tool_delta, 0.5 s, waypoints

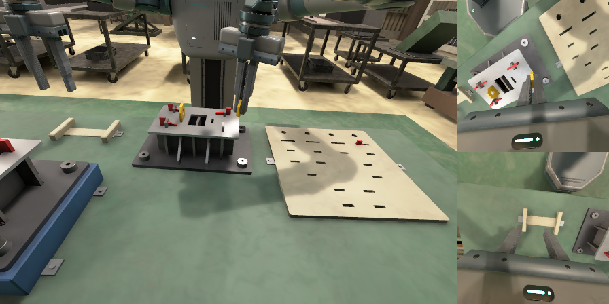R -433 225 561, 0 100 0, 100 0 -4, 60. L 44 232 502, -6 100 0, 92 6 -40, 6. Camera 358, 4 60 80, 100 -6 0

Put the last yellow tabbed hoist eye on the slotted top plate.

R500500500500500500500 L485431510503500458494
